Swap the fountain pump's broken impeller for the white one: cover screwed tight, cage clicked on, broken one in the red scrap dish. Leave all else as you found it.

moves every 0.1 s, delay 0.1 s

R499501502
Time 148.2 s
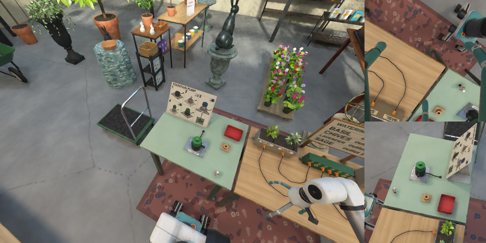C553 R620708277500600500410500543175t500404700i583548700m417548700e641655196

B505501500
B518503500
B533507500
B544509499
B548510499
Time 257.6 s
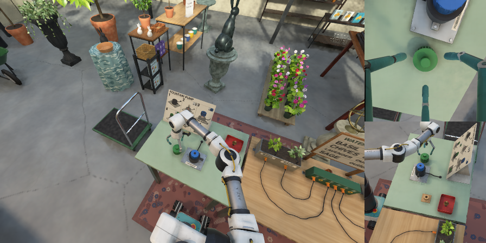C554 R491749379500600500436500423089t500449700i544526699m456526699e555670319

R498536504501500500500t500498500i502501500m498501500
R498538504
R499534502
R500526502
R500518502
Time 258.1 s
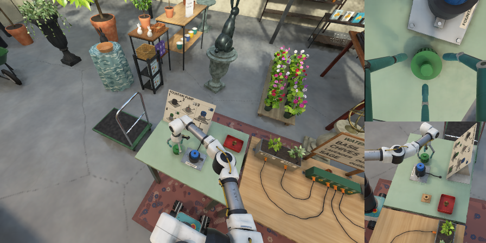C554 R491763380500600500436500423085t500450699i542524699m458524699e552677318

R500511502
hold
hold
hold
Rt500503500i497499500m503499500
Rt500505500i496498500m504498500
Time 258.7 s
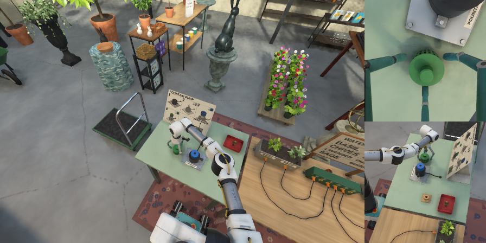C554 R491767380500600500436500423086t500450699i542524699m458524699e551680317

Rt500505500i496498500m504497500
Rt500505500i496497500m504497500
Rt500505500i496497500m504497500
Rt500505500i496497500m504498500
Rt500505500i496498500m504498500
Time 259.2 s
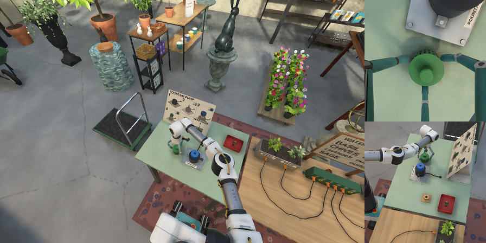C554 R491767380500600500436500423072t500458699i537521699m463521699e551680317

Rt500505500i500501500m500501500
Rt500507499i491495499m509495499
Rt500524494i468482491m532482491
Rt500539487i449470479m551470479
Rt500544485i443466474m557467474
R500500502
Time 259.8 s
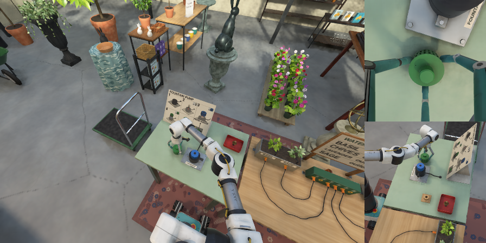C554 R491767380500600500436500423065t500464698i535521699m466520699e551680317

R500493502t500541486
R500484502i443465474
R500469501
R500458501
R501449501
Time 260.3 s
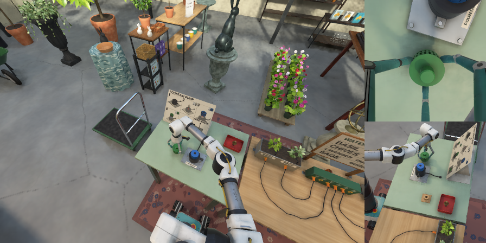C554 R491762380500600500436500423064t500465698i534522699m466520699e552677318

R504449500
R514453495
R526461489
R539475482m557468474
R548489478
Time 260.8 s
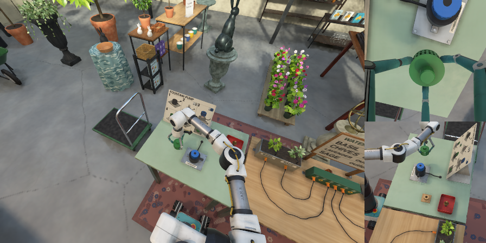C554 R495740378500600501436501423064t500465698i534522699m466520699e562665319

R552500476
R551503476
R545504478
R538504482
R527503487
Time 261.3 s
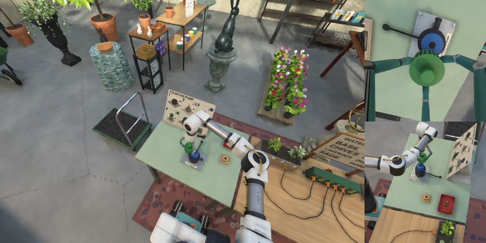C554 R517737367500600501436501423064t500465698i535522699m466521699e589665312

R518503492
R509502496
hold
R500502501499500500500
hold
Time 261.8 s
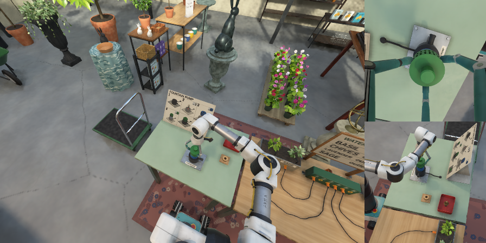C554 R523738363500600501436501423064t500465698i535522699m466521699e594665310

hold
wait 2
R499501503
hold
Rt500540487i444464473m557469473
hold
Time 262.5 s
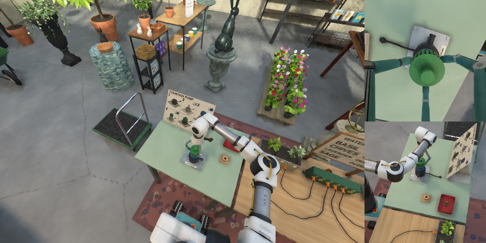C554 R523738363500600500436500423064t500465698i535522699m466521699e593665310

hold
R499507501i443466474m556468474
R498513502
R498522502
R499527502
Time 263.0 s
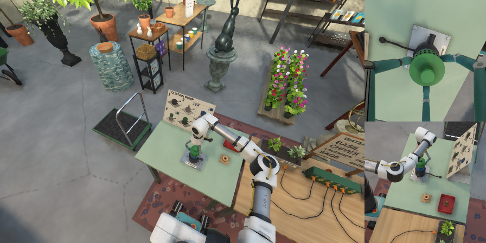C554 R523739363500600500436500423064t500465698i536520699m468522699e593666310

R499529502
R500527502i443467474m555467474
R499523502
R499518502
R499515501
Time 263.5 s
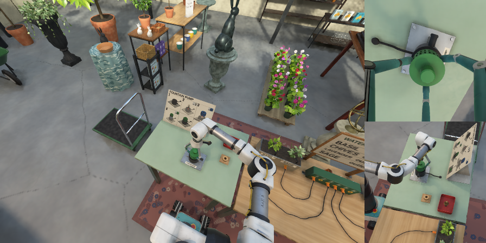C554 R523750363500600500436500423064t500465698i535521699m467521699e592671309

R500516501
Rt500542486i443467475m554467476
hold
R500512502
R500510502
